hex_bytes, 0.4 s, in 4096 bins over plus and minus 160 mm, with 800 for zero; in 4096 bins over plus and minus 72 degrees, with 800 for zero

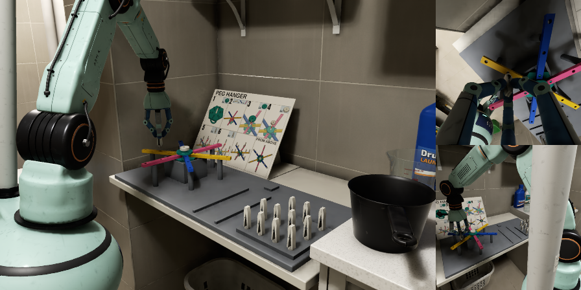R -211 317 1240, 0 100 0, 94 0 -35, 9, tips 0 -12 145, 12 6 145, -11 6 145. Base. Camera 479, -1 28 96, 100 2 0

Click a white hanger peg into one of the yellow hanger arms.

7F8809879800800800FFF800800800800800800800800800800800800
